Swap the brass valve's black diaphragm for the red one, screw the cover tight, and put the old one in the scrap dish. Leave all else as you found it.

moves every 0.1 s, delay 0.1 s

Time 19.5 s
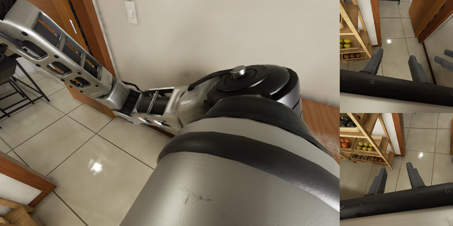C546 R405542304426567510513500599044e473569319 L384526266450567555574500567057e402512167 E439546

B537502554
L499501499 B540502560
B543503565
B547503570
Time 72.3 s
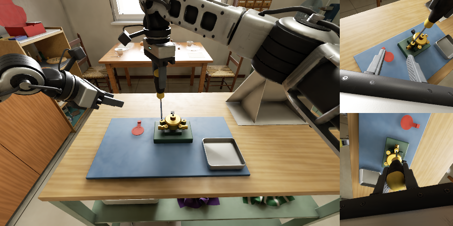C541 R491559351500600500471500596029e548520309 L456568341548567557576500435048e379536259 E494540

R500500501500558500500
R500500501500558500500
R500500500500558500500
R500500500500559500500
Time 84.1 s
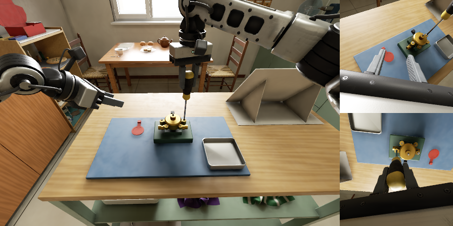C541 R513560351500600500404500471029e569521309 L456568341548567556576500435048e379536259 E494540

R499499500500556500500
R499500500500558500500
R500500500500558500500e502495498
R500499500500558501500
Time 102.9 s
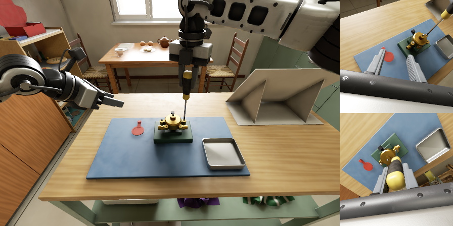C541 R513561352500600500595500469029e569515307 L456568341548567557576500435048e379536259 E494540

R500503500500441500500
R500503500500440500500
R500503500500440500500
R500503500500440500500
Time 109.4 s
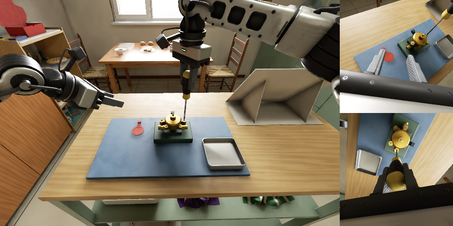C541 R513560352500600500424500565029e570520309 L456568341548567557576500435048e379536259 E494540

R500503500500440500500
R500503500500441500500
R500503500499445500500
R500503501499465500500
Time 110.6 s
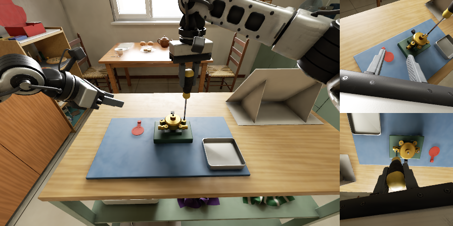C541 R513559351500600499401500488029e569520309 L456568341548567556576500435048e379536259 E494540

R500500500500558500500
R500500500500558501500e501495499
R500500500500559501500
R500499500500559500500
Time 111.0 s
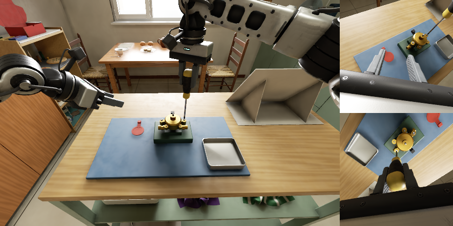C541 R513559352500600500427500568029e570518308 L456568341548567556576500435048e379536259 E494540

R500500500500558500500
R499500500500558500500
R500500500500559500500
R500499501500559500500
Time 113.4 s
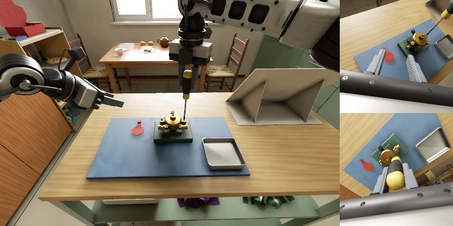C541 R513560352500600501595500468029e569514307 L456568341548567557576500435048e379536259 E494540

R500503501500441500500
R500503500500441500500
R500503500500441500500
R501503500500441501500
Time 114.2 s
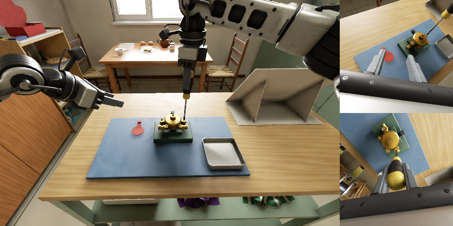C541 R513560352500600500505500600029e570518308 L456568341548567557576500435048e379536259 E494540

R500503500500441500500
R500503500500441500500
R500503500500441500500
R500503500500441500500
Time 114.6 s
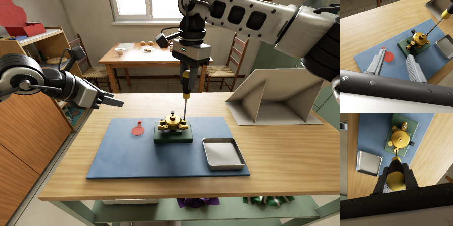C541 R513560352500600500435500576029e569519308 L456568341548567557576500435048e379536259 E494540

R501503501499441500500
R501503501499441500500
R500503500500441500500
R500503500500441500500
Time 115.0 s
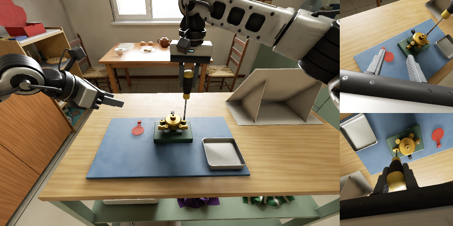C541 R513560352500600500401500488029e569521309 L456568341548567557576500435048e379536259 E494540

R500503500500445500500
R500503500500466500500
R500503500500487500500
hold
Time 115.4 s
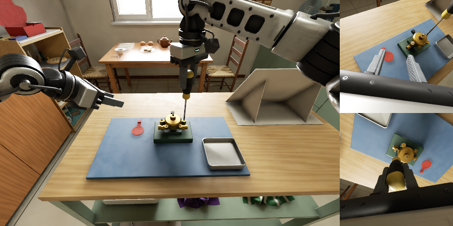C541 R513560352500600501426500433029e569521309 L456568341548567557576500435048e379536259 E494540

hold
R501496501500502500500
R502488501500507500500
R504480501503521501500
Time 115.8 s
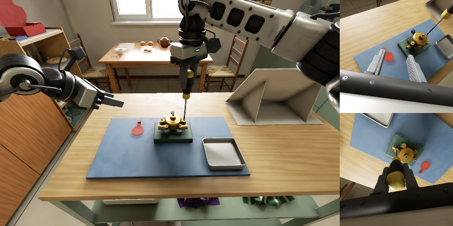C541 R514560352500600500426501433029e569521309 L456568341548567557576500435048e379536259 E494540

R508478501506535502500e511486494
R512479501507543504500e516486493
R515482500507545505500
R518486499506546506500
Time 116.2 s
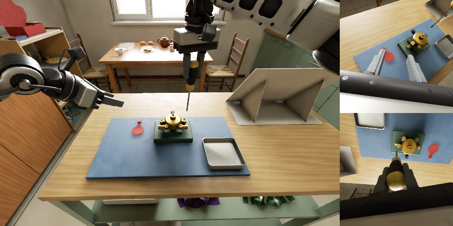C541 R518550352498600509402500481029e576515306 L456568341548567557576500435048e379536259 E494540

R521489498506547508500 L501501500
R523491498506547509500 L508503501498498500500
R524491497506546510500 L517506503497496501497
R524491498506545511500 L528510505495493503500
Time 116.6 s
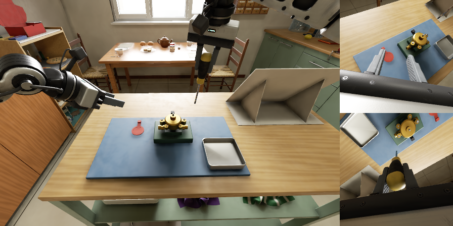C541 R526546352497598519409489541029e584514303 L458568341548567556576500435048e380536260 E494540

R524491498506545512500 L537514507494491503500
R524491497505545514500 L542515508494490503500
R524491497505545516500e513501493 L544516507494489503500e539498540
R523491497505544517500e523500483 L545516507495489503500
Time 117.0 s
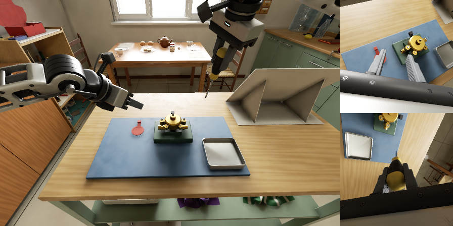C541 R537541350495595531467469589029e597515295 L475575345537575555585498447045e395536279 E494540

R524492497506544518500e524499480 L544516508495488504497
R524491497505543519500e522502481 L542515507495488504500
R523491497504543520500 L540513506496490503500
R523491497504542521500 L531511505498492502500
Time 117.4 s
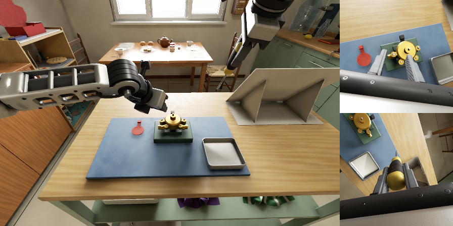C541 R546538350494591541528462588029e605515289 L492581348524580555592499461042e411536291 E494540

R523491497505541522500 L521508503499494501500
R523490497505541524500 L510503501
R523491497504539524500 L503501500
R519492498503533521500 L500500500500500500500
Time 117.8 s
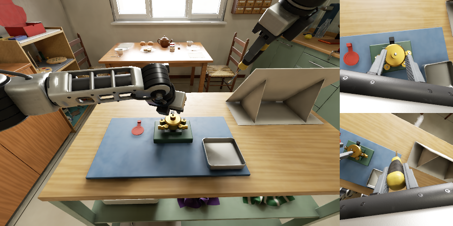C541 R558533348492585552588482543029e614519280 L502584350518582555595500469042e424537296 E494540

R514494498502525516500
R508497499501514509500
hold
hold
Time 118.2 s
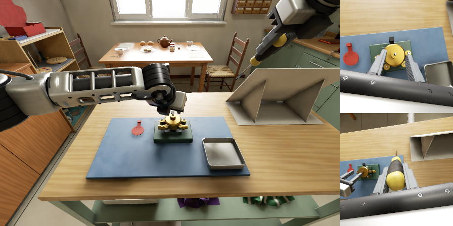C541 R563531348492582556599500514029e617521277 L502584350518582555595500469042e424537296 E494540

R500500500501500500500
R500500500
hold
L500501501
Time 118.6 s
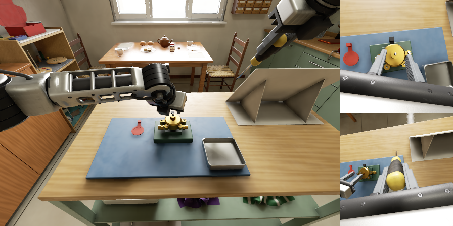C541 R563531348492582557599500514029e617521277 L502584350518582555595500469042e424537296 E494540

L500507503
L501514504
L502516504
L502516504
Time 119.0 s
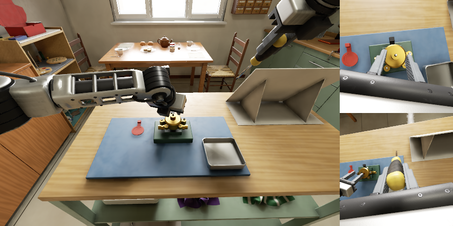C541 R563532348492582557599500514029e617521277 L502587351518582555595500469042e424539296 E494540

L501515504
L501513503
hold
L500502501
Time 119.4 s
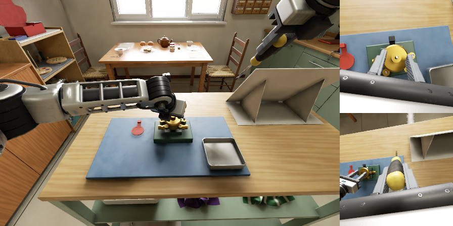C541 R563532348492582557599500514029e617521277 L502593352518582555595500469042e426543296 E494540

hold
L500500500500500500460
L500500499500500500460
L500500499500500500460
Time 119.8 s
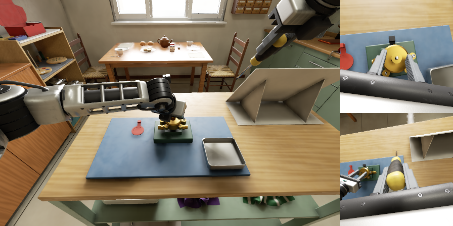C541 R563532348492582557599500514029e617521277 L503594352518582555595500469042e426543296 E494540

L500500500
L500500500500500500463
hold
hold
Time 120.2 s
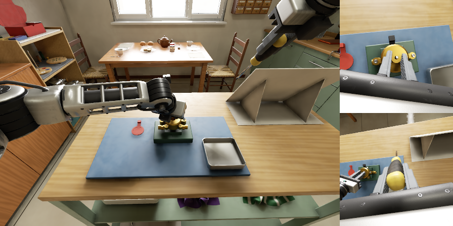C541 R563532348492582557599500514029e617521277 L502594352518582555595500469020e426543296 E494540

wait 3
L500494501
L500486501
L500476500
L499469499
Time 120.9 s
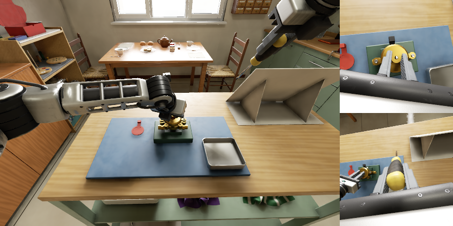C541 R563532348492582557599500514029e617521276 L502592352518582554595500469020e426541296 E494540

L494468495
L487471490
L474483481e473489491
L464494473e462494485
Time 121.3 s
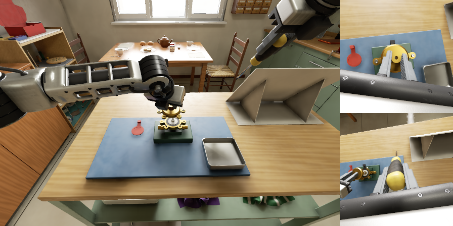C541 R563532348492582557599500514029e617521276 L498578349518582555595500469020e418534294 E494540

L458500469e455498479
L458501468e457500476
L458502468499501500500e456501471
L460507469e460504470
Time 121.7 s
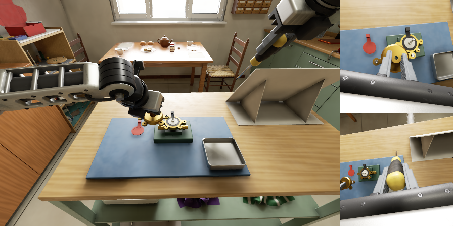C541 R563532348492582557599500514029e617521276 L483577337518582555595500469020e404534286 E494540

L468519475e470509473
L479531483
L489540492
L496543497
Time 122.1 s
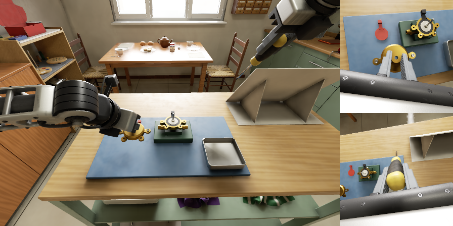C541 R563531348492582557599500514029e617521277 L469585327518582554595500468020e391538275 E494540

L499543499
L501541499e504519500
L501533499
L500524500
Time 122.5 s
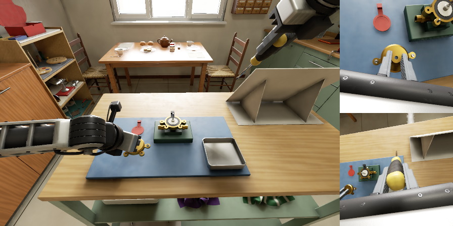C541 R563531348492582557599500514029e617521277 L469604326518582554595500468020e391547273 E494540

L499516500
L500511499
L500505499
hold
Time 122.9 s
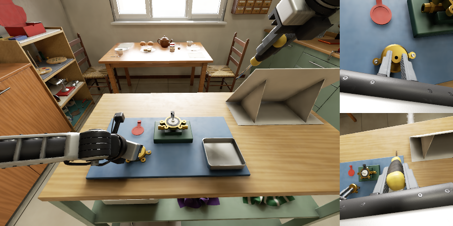C541 R563532348492582557599500514029e617521277 L469613326518582554595500468020e392552273 E494540

hold
L500500500500500500516
hold
hold
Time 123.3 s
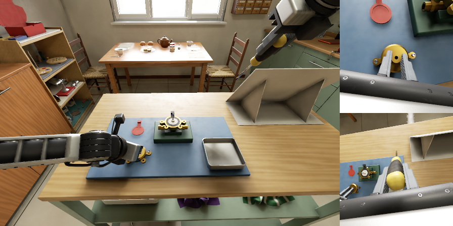C541 R563532348492582557599500514029e617521277 L468613326518582554595500468031e392552273 E494540

hold
L500500500
L501493500
L502483501
L503470502
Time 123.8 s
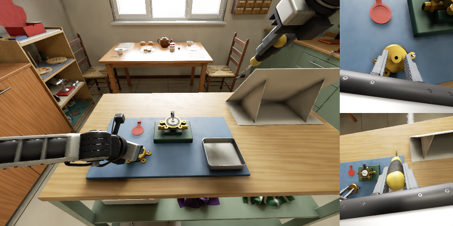C541 R563532348492582557599500514029e617521276 L469612326519582554595499468036e392552273 E494540

L504459503e500477506
L506453505e504473509
L510452507e508475511
L519460513e518479518
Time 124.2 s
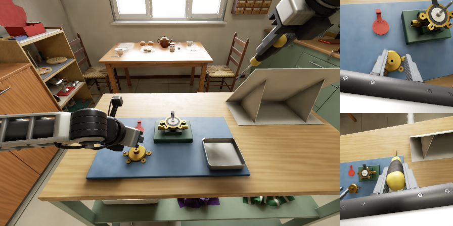C541 R563532348492582557599500514029e617521277 L470595327518582554595500468036e392543276 E494540

L529471520500500500497
L537484525
L541493528499499501500
L541500528
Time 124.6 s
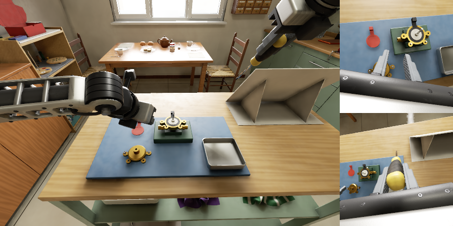C541 R563532348492582557599500514029e617521277 L482582335518582554595500468033e403536285 E494540

L540503527
L532505521
L522506515
L511504508
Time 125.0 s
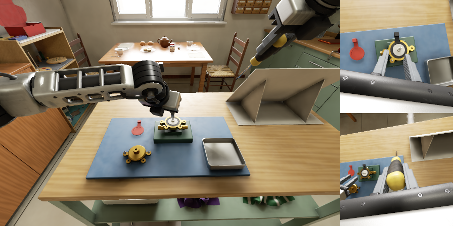C541 R563532348492582557599500514029e617521276 L498583347517583553595500469033e421537294 E494540

L503502503
hold
hold
L501507502
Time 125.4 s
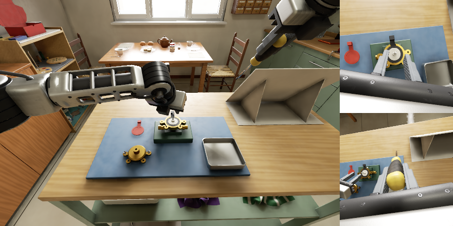C541 R563532348492582557599500514029e617521277 L501584349517583553595500469033e424538295 E494540

L501515504
L501518505
L501517504e505506501
L501515504e505505501
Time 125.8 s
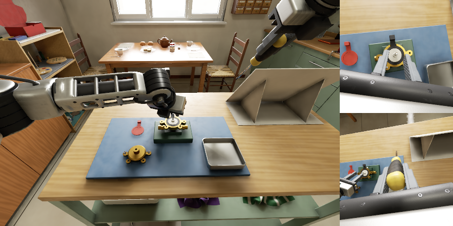C541 R563532348492582557599500514029e617521276 L502590350517583553595500469033e425541296 E494540

L502513503e502505500
L501508501
hold
hold
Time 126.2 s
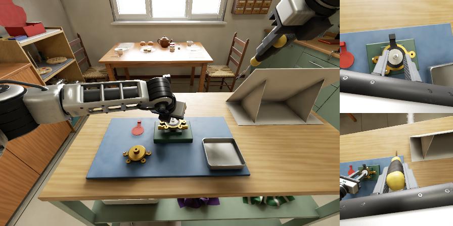C541 R563532348492582557599500514029e617521276 L502594351517583553595500469033e426543296 E494540

L500500500500500500467
hold
hold
hold
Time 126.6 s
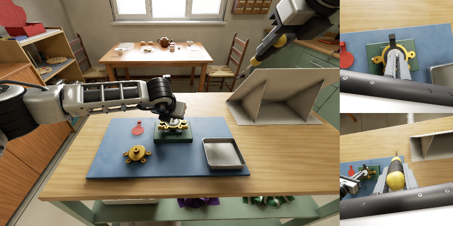C541 R563532348492582557599500514029e617521277 L502594351517583553595500469005e426543296 E494540

hold
hold
L500494500
L500487500
L499480497
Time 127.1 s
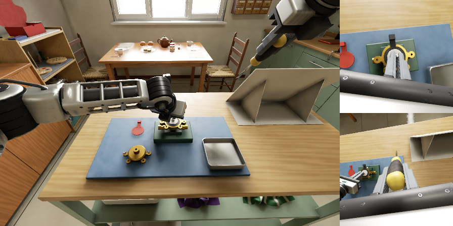C541 R563532348492582557599500514029e617521276 L502593351517583553595500469005e426542296 E494540

L497478491
L494485476
L490495462
L489506458
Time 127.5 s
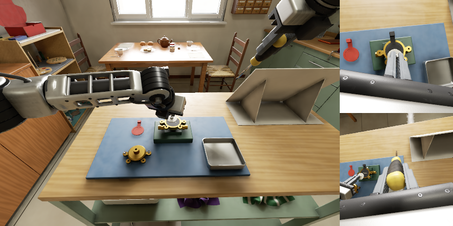C541 R563532348492582557599500514029e617521277 L500585342517583554595500469005e420538294 E494540

L490516461
L493528473
L496537486e497517497
L499540494
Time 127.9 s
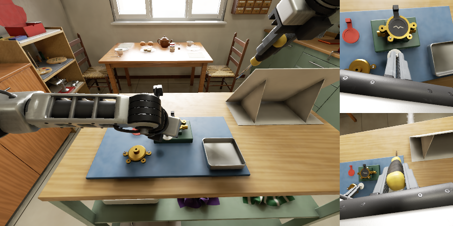C541 R563532348492582557599500514029e617521277 L497594330517583553595500469005e416542292 E494540

L500538498
L500530499
L500521500
L500514500
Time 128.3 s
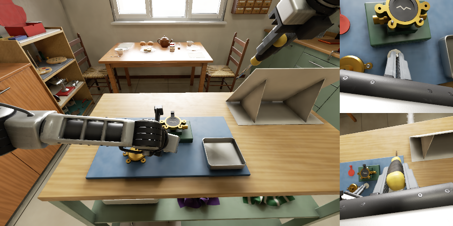C541 R563531348492582557599500514029e617521277 L497609329517583553595500469005e417551291 E494540

L500510500
L500505500
hold
hold
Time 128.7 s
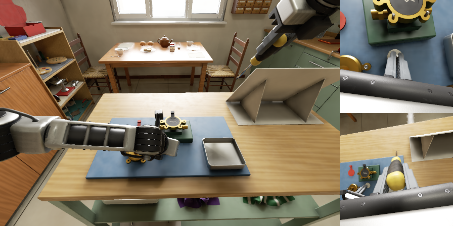C541 R563531348492582557599500514029e617521277 L497612329517583553595500469005e417553291 E494540

L500500499500500500520
hold
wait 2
L500499500
L500491500
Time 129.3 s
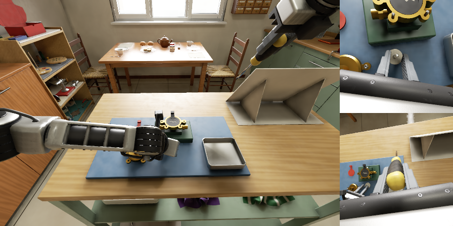C541 R563531348492582557599500514029e617521277 L497612329517583553595500469025e417553291 E494540

L500480501
L500466501e498477504
L501456504500499500503
L502455514500496500500
